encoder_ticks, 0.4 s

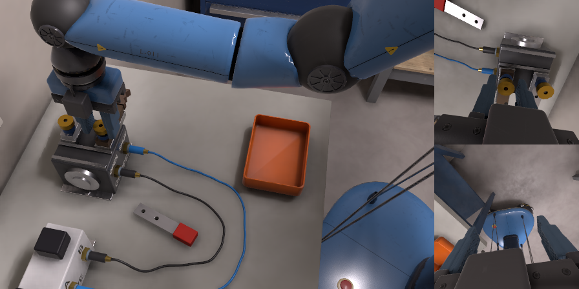R joints -19 22 92 0 -114 19, 528 -64 196, 0 0 -100, 0 -100 0, 94. L joints 26 34 61 0 -95 88, 577 459 136, 0 0 -100, 91 41 0, 33. Torso joints 845. Base. Camera 173 690 721, 33 -45 -83, -79 -61 2
1835,2293,3097,2048,754,2261,94,2344,2436,2738,2045,969,3050,33,845,0,0,2048

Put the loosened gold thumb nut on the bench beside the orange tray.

1835,2293,3097,2048,754,2261,94,2346,2437,2736,2051,971,2467,33,845,0,0,2048
